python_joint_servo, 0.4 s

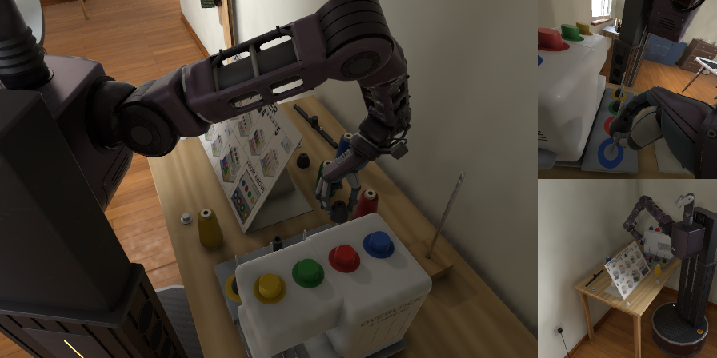R joints -8 118 -54 97 146 -76 -132, 126 -471 185, -41 -9 -91, -21 98 0, 27, tips 13 19 104, 20 58 105, 5 59 105, -9 35 48, -18 35 43. Torso joints 636. Base. Camera -371 -407 769, 69 11 -72, 13 -99 -2
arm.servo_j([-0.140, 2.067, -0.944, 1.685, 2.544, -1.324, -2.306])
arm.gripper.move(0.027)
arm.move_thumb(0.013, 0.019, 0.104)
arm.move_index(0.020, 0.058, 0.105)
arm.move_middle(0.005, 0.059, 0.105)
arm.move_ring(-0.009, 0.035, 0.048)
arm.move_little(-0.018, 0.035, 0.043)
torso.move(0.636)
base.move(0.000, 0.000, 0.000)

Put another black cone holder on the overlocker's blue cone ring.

arm.servo_j([-0.102, 2.039, -0.983, 1.660, 2.567, -1.335, -2.373])
arm.gripper.move(0.013)
arm.move_thumb(0.014, 0.031, 0.101)
arm.move_index(0.019, 0.052, 0.104)
arm.move_middle(0.005, 0.052, 0.103)
arm.move_ring(-0.009, 0.035, 0.047)
arm.move_little(-0.018, 0.034, 0.044)
